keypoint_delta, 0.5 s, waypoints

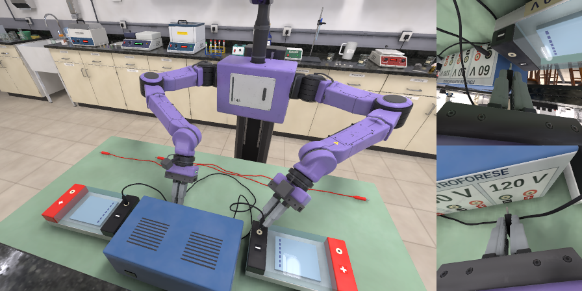R -129 530 409, -15 83 -54, -96 0 27, 11. L 130 469 304, -62 67 -41, 55 0 -83, 11. Base. Camera 583, 0 59 80, 100 -1 0

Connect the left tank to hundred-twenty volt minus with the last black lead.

R497500491490501503511501497 L500511500494499508506499490 B501500500
